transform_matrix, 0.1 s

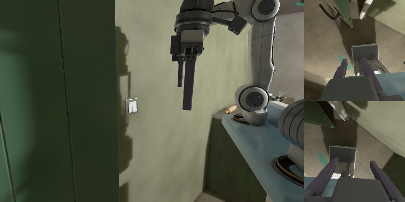R 572 -208 1332, 0 0 -100, 0 -100 0, 80. L 541 200 1329, 1 0 -100, 0 -100 0, 35. Camera 546 554 1399, 20 -96 -20, -98 -21 2
right matrix: 1.000 0.000 0.000 0.572 0.000 -1.000 0.000 -0.208 0.000 0.000 -1.000 1.332; gripper: 0.080
left matrix: 1.000 -0.003 0.012 0.541 -0.002 -1.000 -0.004 0.200 0.012 0.004 -1.000 1.329; gripper: 0.035

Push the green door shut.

left matrix: 0.993 -0.031 0.116 0.570 -0.026 -0.998 -0.049 0.225 0.117 0.046 -0.992 1.324; gripper: 0.000
